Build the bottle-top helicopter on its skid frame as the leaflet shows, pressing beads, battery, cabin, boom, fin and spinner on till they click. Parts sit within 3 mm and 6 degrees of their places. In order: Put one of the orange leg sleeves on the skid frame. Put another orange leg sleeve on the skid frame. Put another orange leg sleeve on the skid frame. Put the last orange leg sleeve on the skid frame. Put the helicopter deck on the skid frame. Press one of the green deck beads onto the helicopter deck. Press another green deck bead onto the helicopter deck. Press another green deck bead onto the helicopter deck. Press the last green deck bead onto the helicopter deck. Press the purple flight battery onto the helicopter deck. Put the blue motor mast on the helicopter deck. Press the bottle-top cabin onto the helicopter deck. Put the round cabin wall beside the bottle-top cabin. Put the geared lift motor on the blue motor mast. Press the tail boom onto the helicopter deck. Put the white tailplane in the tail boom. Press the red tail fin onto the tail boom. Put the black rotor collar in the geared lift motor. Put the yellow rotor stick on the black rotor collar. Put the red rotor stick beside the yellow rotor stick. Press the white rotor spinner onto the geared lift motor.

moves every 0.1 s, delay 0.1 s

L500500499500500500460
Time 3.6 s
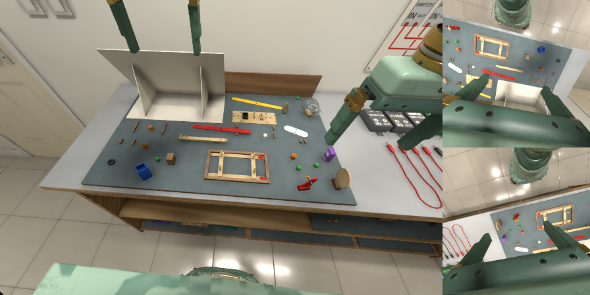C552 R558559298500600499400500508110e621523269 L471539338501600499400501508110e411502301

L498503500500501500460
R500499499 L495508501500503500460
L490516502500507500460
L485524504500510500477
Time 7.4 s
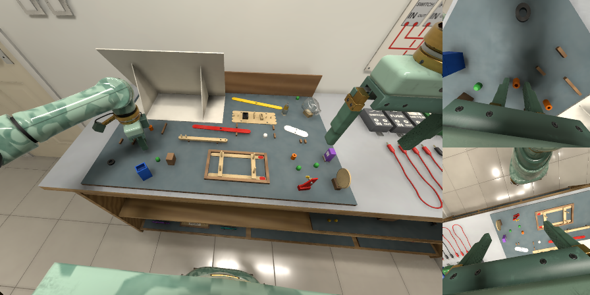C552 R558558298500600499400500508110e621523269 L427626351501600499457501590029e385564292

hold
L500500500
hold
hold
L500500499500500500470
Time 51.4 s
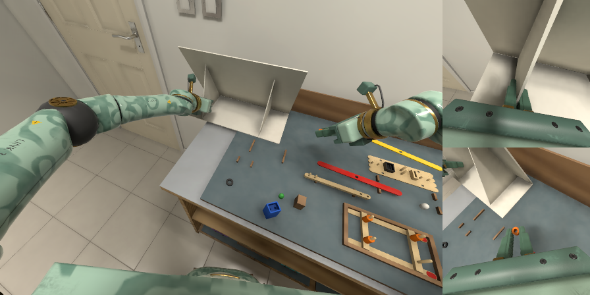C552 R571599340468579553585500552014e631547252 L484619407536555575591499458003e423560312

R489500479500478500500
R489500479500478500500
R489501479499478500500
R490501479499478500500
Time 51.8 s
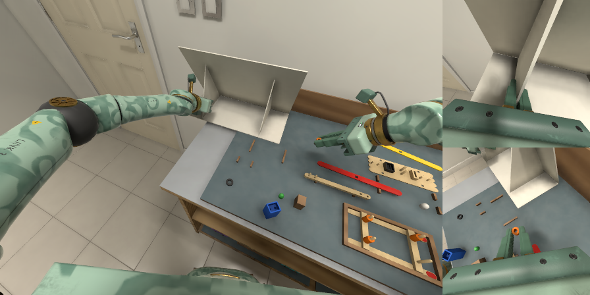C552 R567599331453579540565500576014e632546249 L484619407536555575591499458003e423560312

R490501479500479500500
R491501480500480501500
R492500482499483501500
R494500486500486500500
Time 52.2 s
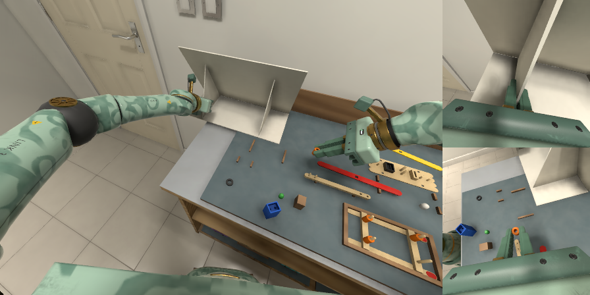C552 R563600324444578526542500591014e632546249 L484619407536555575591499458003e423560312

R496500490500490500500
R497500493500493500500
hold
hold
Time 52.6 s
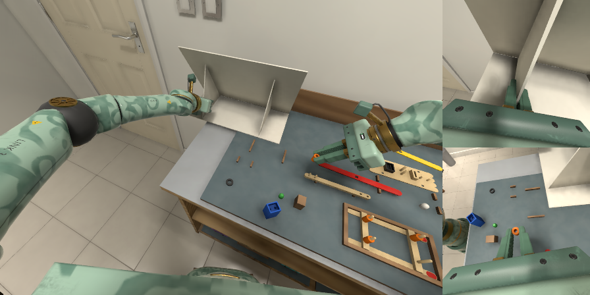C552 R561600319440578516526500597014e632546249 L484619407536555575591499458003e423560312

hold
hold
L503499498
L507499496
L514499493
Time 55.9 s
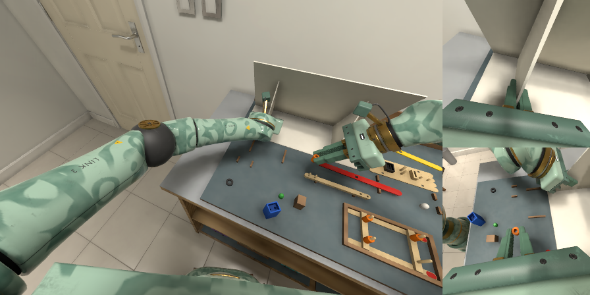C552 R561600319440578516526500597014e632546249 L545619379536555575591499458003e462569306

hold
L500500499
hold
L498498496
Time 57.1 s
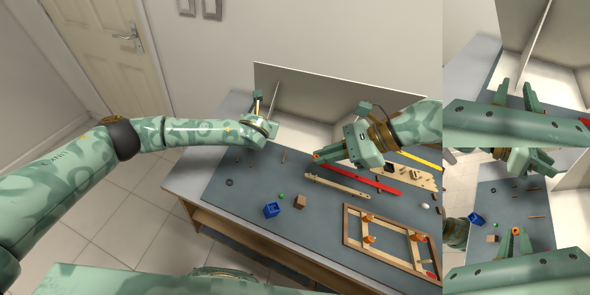C552 R561600319440578516526500597014e632546249 L529604358531559575594495465030e439570310

L451486479488482496500e472502499
L449489482487481496500
L450490484487481496500
L451491485487481496500
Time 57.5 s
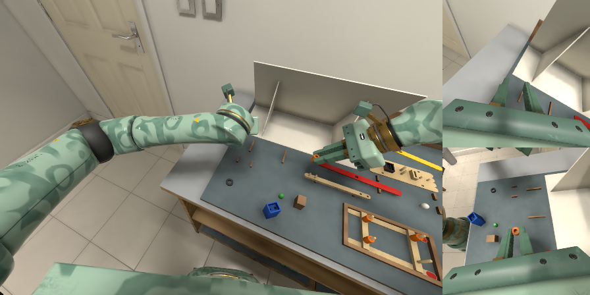C552 R561600319440578516526501597014e632546249 L508599350517570569598484492030e427571309

L452493486486481496500
L453494487486482496500
L453494488486482496500
L454494488486481496500
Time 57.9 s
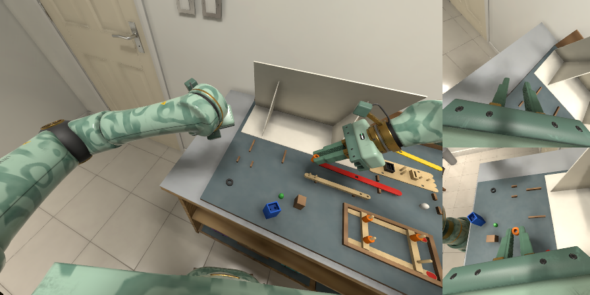C552 R561600319440578516526500597014e632546249 L488596345505582557595479521030e415569308

L455494488486481496500
L455494488487481496500
L454495488486481496500
L455495488486482495500
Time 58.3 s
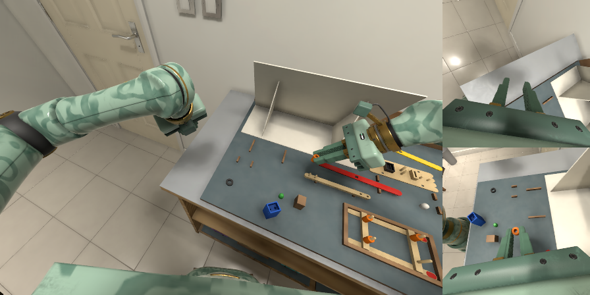C552 R561600319440578516526500597014e632546249 L472594340498590543586479547030e404562306

L455494488486481495500
L455493487486481496500
L456493487486482496500
L457494488486482495500
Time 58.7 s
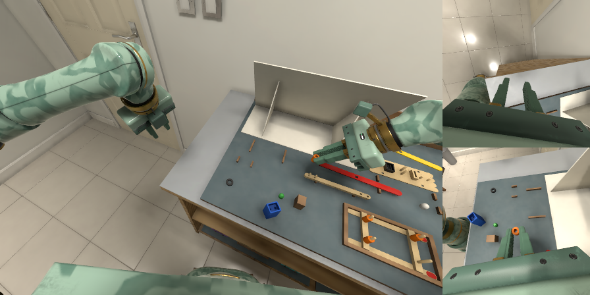C552 R561600319440578516526500597014e632546249 L450591335496598521567487573030e386552297

L458494488487482495500
L463494489488484496500
L471495491490487497500
L479496494493491498500
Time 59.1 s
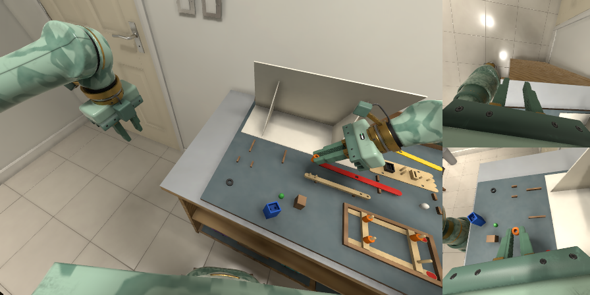C552 R561600319440578516526500597014e632546249 L435588330499600504547497588030e377548287

L486497496495494499500
L493498497
hold
hold
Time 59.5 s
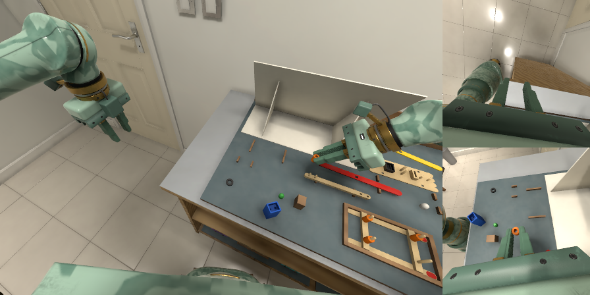C552 R561600319440578516526500597014e632546249 L431588329500600500543500590030e375546285

L500500500
B499499500
B498495501
B496491502
B494487503
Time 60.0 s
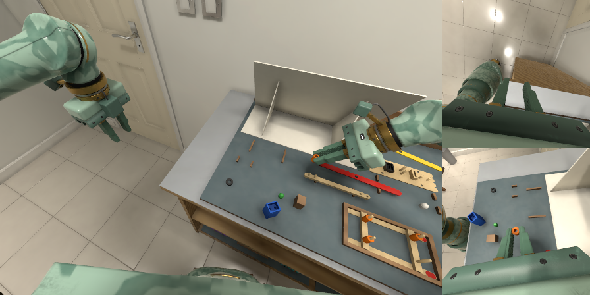C552 R561600319440578516526500597014e633546249 L431588329500600500543500590030e376546285

B492483503
B490480504
B489476505
B487473506
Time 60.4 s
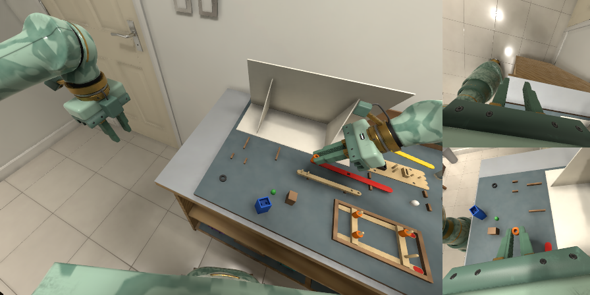C552 R561600319440578516526501597014e632546249 L431588329500600500543500590030e375546285

B486469506
B484465507
B483463507
B481461508
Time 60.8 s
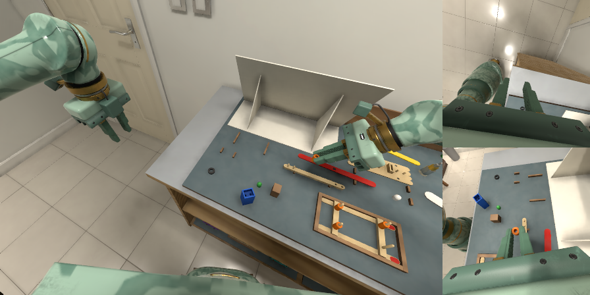C552 R561600319440578516526501597014e634546248 L431588329500600500543500590030e376546284

B480458509
B480457509
B479455509
B478452509
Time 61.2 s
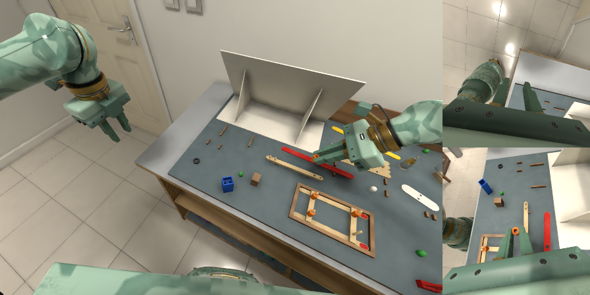C552 R561600319440578516526500597014e635546248 L431588329500600500543500590030e377546283

B478452509
B477451510
B477451510
B477451510
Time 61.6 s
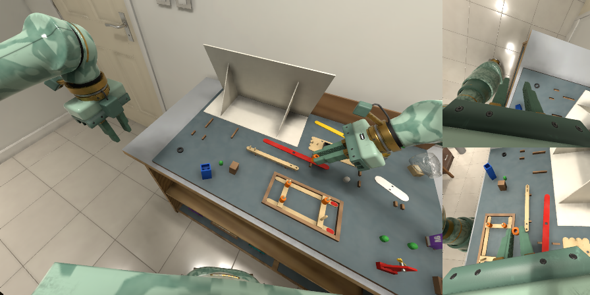C552 R561600319440578516526500597014e635546248 L431588329500600500543500590030e377546283

B478452510
B478452510
B478452510
B478455509
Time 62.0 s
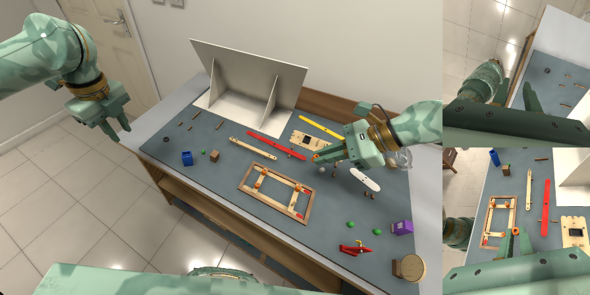C552 R561600319440578516526500597014e634546248 L431588329500600500543500590030e377546284

B479455509
B480458508
B481461508
B483462508
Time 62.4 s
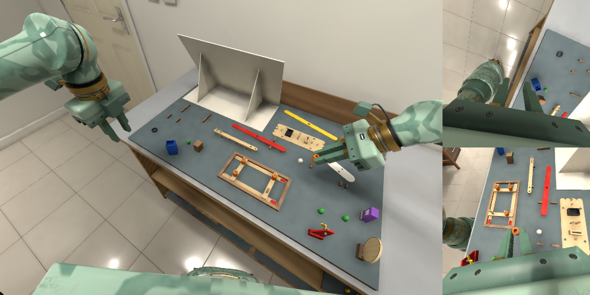C552 R561600319440578516526500597014e632546249 L431588329500600500543500590030e374546286

B484465507
B485468506
B487472505
B488475505
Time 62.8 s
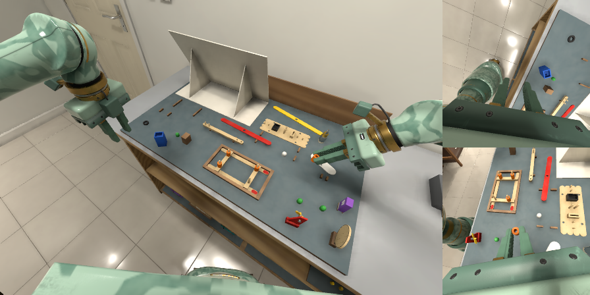C552 R561600319440578516526500597014e633546249 L431588329500600500543500590030e376546284

B490479505
B492483504
B494487503
B496491502
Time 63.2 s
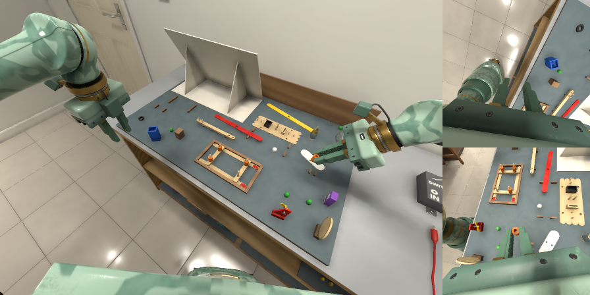C552 R561600319440578516526500597014e632546249 L431588329500600500543500590030e375546285

B497494501
hold
hold
hold
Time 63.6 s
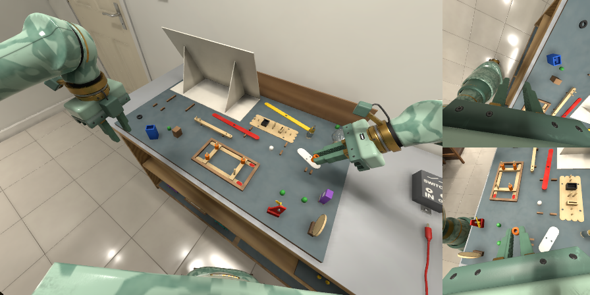C552 R561600319440578516526500597014e632546249 L431588329500600500543500590030e374546285

hold
hold
R494500500
R485502500
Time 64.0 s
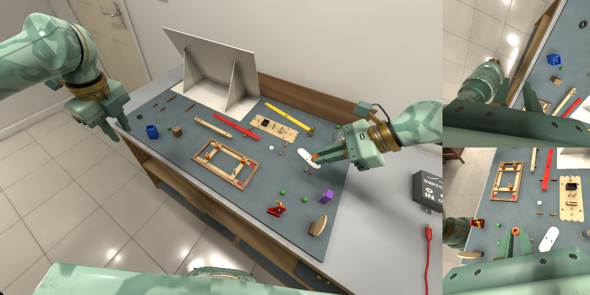C552 R561600319440578516526500596014e632546250 L431588329500600500543500590030e375546285

R475503500
R467504501
R455506501
R447507501
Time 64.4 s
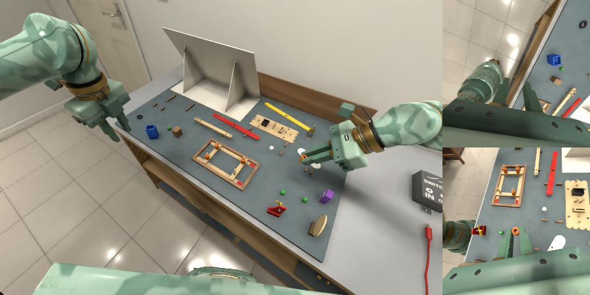C552 R549602319440578516526501597014e629549259 L431588329500600500543500590030e375546285

R442507501
R443508501500499500500e473508542
R445509501
R449509502
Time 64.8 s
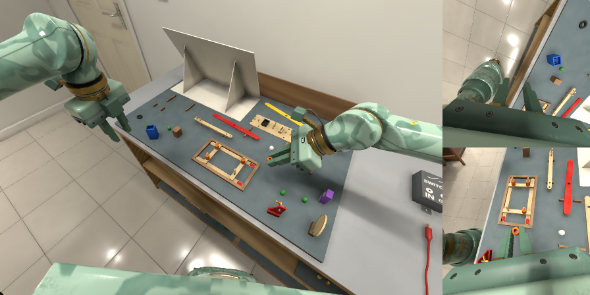C552 R525605320440579515525501597014e617553276 L431588329500600500543500590030e375546285

R458510501
R468510500
R481509500
R490508500
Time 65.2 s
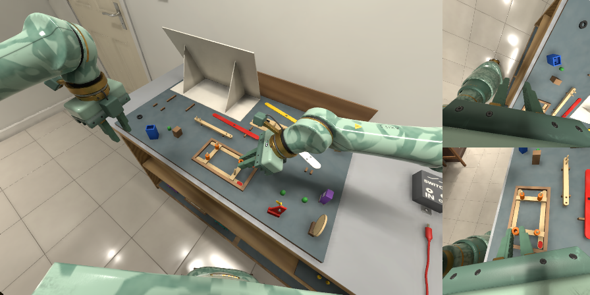C552 R508610320440579515525501597014e607557285 L431588329500600500543500590030e375546285

hold
hold
hold
R500500499
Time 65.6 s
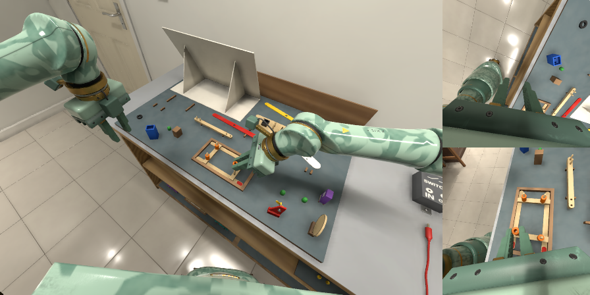C552 R507611320440579515525501597014e607558286 L431588329500600500543500590030e375546285

R500502499
R501504499
R501505499
R501505499
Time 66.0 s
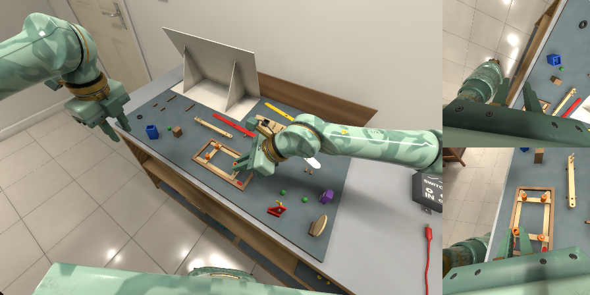C552 R507613320440579515525501597014e607559285 L431588329500600500543500590030e375546285

R501505499
R500506499
R500506500
R500505500
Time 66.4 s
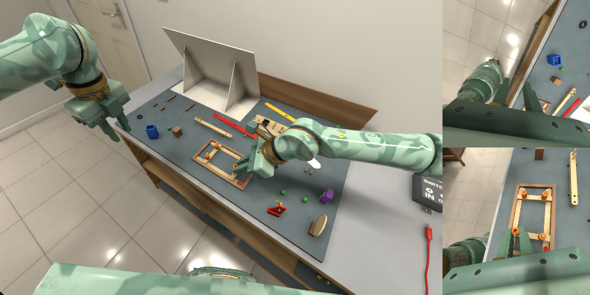C552 R507615320440579515525501597014e606560285 L431588329500600500543500590030e375546285

R500505500
R500505499
R500505499
R500505500
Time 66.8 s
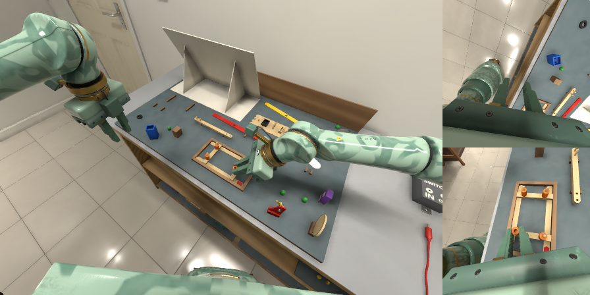C552 R507618320440579515525501597014e606562285 L431588329500600500543500590030e375546285

R500505500
R500505499
R500505499
R500505500
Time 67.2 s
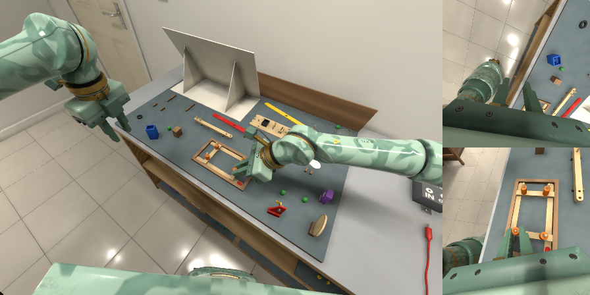C552 R507620320440579515525501597014e606563285 L431588329500600500543500590030e375546285

R500505500
R500505499
R500504499
R500504500
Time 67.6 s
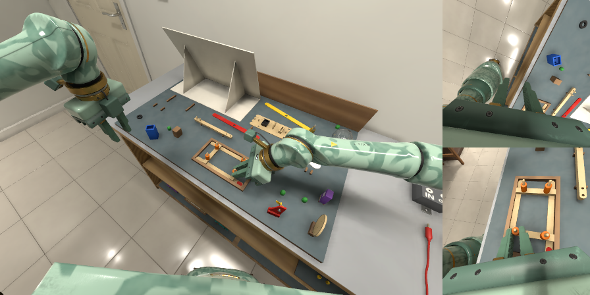C552 R507622320440579515525501597014e606564284 L431588329500600500543500590030e375546285

hold
hold
R500500500
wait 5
R501500499500500500510
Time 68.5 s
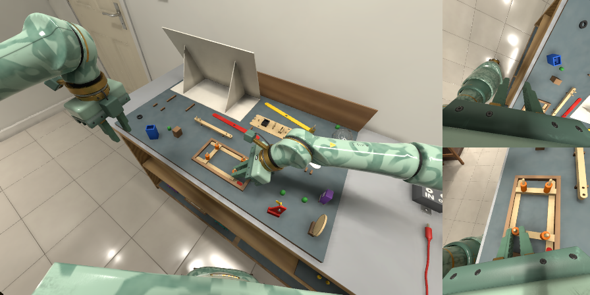C552 R507623320440579515525501597014e605564285 L431588329500600500543500590030e375546285

hold
hold
hold
R499496500
R500490500
